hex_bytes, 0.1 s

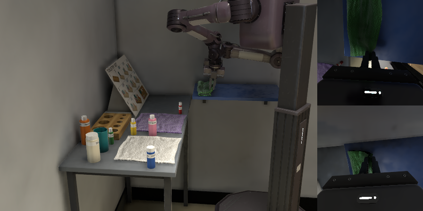R 307 561 2143, -6 97 22, 98 10 -15, 10. L 284 560 1948, -7 97 22, 98 10 -14, 7. Base. Camera 688, -1 32 95, 100 2 0

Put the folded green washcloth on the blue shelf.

7F6850838800800800F3F80084D8347EC7EB801F50800800800
